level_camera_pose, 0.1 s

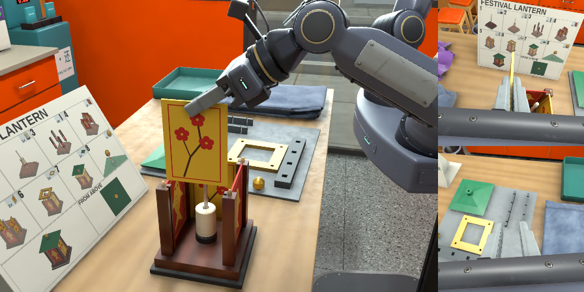R 202 235 1264, -71 71 2, 2 0 100, 24. L -40 241 619, -80 57 19, 23 0 97, 3. Base. Camera 582, 0 45 89, 100 1 0
R551559566429571502502500600024 L490560405420557519523500597003 B500500500

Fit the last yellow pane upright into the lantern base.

L490561405420557519523500597000
